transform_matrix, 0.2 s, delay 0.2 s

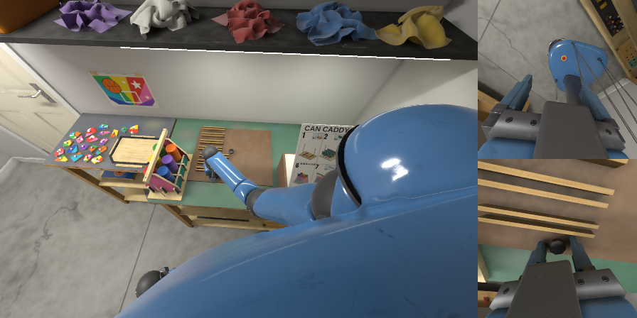R 528 -121 877, 0 0 -100, -21 -98 0, 48. L 172 220 885, 0 0 -100, 5 -100 0, 94. Base. Head -28 58. Camera 91 -32 1741, 47 -25 -85, -47 -88 0
right matrix: 0.979 -0.206 -0.002 0.528 -0.206 -0.979 -0.004 -0.121 -0.001 0.005 -1.000 0.877; gripper: 0.048
left matrix: 0.999 0.049 -0.002 0.172 0.049 -0.999 0.001 0.220 -0.002 -0.001 -1.000 0.885; gripper: 0.094
base: 0.000 0.000 0.000
head: -0.487 1.012

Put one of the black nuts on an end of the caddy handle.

right matrix: 0.979 -0.206 -0.002 0.528 -0.206 -0.979 -0.004 -0.121 -0.001 0.004 -1.000 0.877; gripper: 0.000
head: -0.489 1.011
